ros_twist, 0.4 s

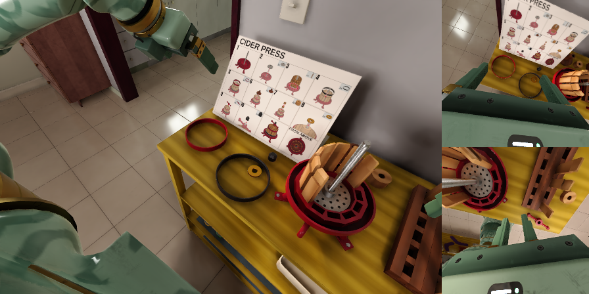R 456 -174 1024, 0 1 -100, 34 -94 -1, 26. L 456 329 1131, 63 -1 -77, -1 -100 0, 110. Base. Camera 147 43 1331, 55 37 -75, 55 -83 0

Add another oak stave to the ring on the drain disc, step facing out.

right_twist: {linear: {x: 0.105, y: -0.203, z: -0.024}, angular: {x: 0.02, y: 0.02, z: -0.58}}
right_gripper: {position: 0.026}
left_twist: {linear: {x: 0.000, y: 0.000, z: 0.000}, angular: {x: 0.00, y: 0.00, z: 0.00}}
left_gripper: {position: 0.110}
cmd_vel: {linear: {x: 0.000, y: 0.000}, angular: {z: 0.000}}
